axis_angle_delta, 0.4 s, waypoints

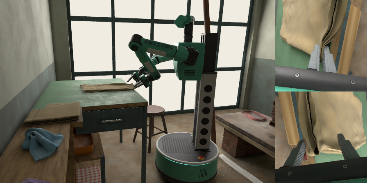R 542 -115 821, 60 59 -54, 54 21 82, 68. L 485 16 830, 84 -6 -54, -54 -20 -82, 7. Base. Camera 348 1745 1225, 7 -97 -25, -100 -7 1

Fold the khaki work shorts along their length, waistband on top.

right position: -0.6 -0.3 0.5; rotation: 0.15 0.15 -0.98 0.5; gripper: 5.8
left position: -0.2 0.0 -0.1; gripper: 0.7
base: 0.0 0.0 0.0
